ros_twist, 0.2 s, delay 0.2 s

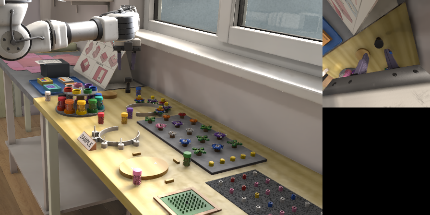R 698 455 117, -1 -1 -100, 99 -10 -1, 46. Base. Camera 255 -1178 488, 33 89 -31, 94 -34 5

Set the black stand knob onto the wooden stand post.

twist: {linear: {x: 0.001, y: 0.001, z: -0.037}, angular: {x: 0.00, y: 0.00, z: 0.00}}
gripper: {position: 0.046}
cmd_vel: {linear: {x: 0.000, y: 0.000}, angular: {z: 0.00}}
